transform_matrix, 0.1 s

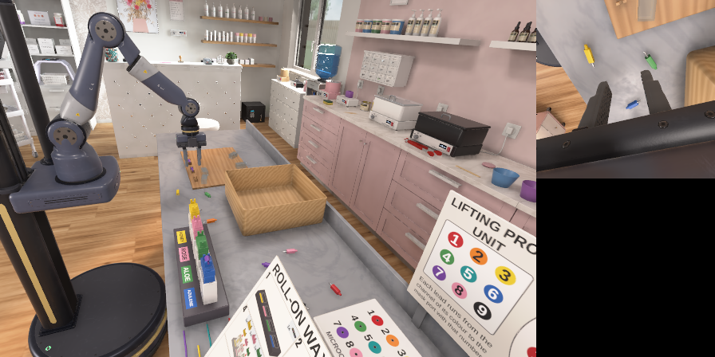R 466 -36 138, 0 -14 -99, 100 2 -1, 40. Base. Camera 350 -1112 645, 34 81 -47, 93 -36 7
matrix: -0.022 1.000 -0.003 0.466 0.990 0.021 -0.139 -0.036 -0.139 -0.006 -0.990 0.138; gripper: 0.040
base: 0.000 0.000 0.000

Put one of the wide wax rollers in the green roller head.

matrix: -0.029 1.000 -0.001 0.472 0.997 0.029 -0.078 0.024 -0.078 -0.003 -0.997 0.121
